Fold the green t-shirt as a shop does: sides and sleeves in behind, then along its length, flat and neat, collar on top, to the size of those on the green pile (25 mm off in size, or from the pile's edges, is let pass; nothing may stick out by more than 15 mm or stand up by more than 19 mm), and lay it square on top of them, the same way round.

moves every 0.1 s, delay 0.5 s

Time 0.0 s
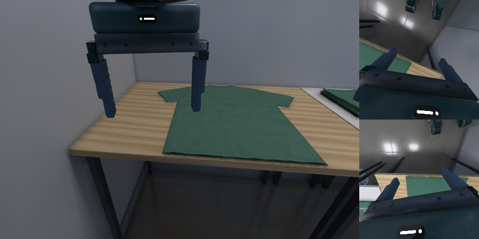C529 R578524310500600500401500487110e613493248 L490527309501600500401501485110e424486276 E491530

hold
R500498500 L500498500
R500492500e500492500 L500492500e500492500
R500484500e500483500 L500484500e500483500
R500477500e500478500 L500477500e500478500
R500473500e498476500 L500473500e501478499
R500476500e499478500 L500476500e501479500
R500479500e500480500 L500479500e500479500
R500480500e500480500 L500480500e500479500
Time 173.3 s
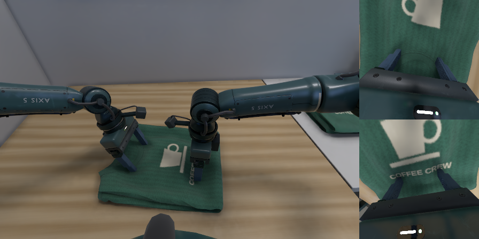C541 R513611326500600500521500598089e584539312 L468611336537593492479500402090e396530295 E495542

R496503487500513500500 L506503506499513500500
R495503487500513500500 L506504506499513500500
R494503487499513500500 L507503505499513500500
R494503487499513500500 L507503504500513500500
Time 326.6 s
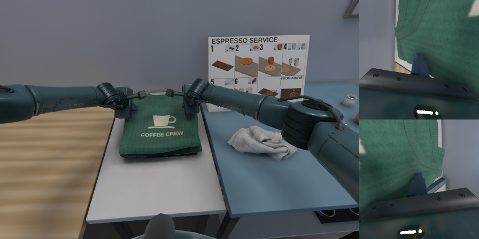C541 R505615405481575563493434575000e563559315 L452615401515574565499566425000e414542304 E495542

R499501504 L500501504501500500500
R499501504 L500501504
R499501503 L500501504
R499501503 L499500504
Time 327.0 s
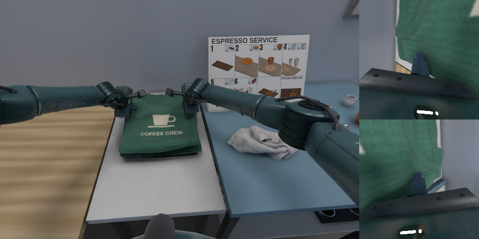C541 R505616407480574564493434575000e562559315 L452615402514574565499566425000e415543305 E495542

R499501504 L499501503
R499501504 L500502503
R499501504 L500501504
R499501504 L499501504
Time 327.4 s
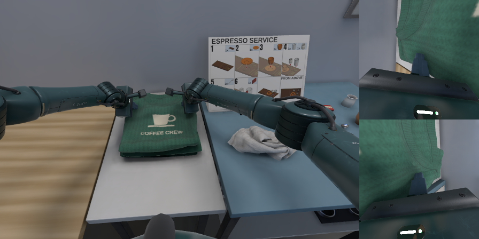C541 R505616408480574564493434575000e560559315 L452615404515574566499567425000e416544305 E495542

R500501503 L500501504
R500501503 L500501504
R499501504 L500501504
R499501504501500500500 L499501504
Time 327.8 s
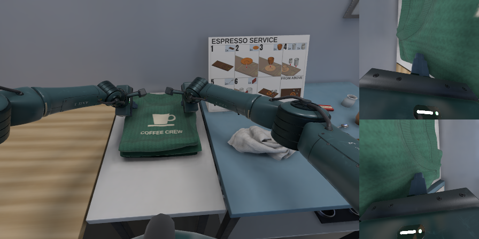C541 R504616410480574564493434575000e558559315 L452616405514574566499566425000e417545305 E495542

R499501503
hold
L500501501
hold
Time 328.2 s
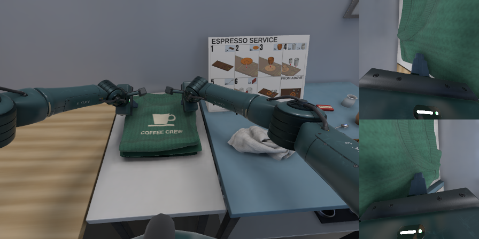C541 R504616411480574564493434575000e556559315 L452616406515574566499567425000e418546306 E495542

hold
hold
hold
hold
hold
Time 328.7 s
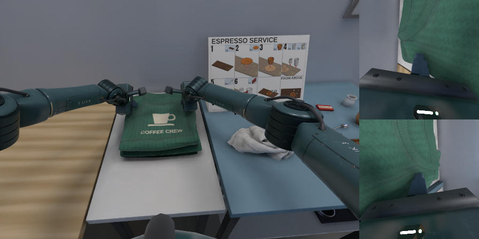C541 R504616412480573565493433574000e555560315 L451616407515574566499567425000e419547306 E495542

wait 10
R500493500 L500494500
R500486500 L500487500
R501483500 L499483499501500500500
R500484499 L500483499
R501483499 L500483499
R502484499 L500484498
R509487498499501498500 L495488495
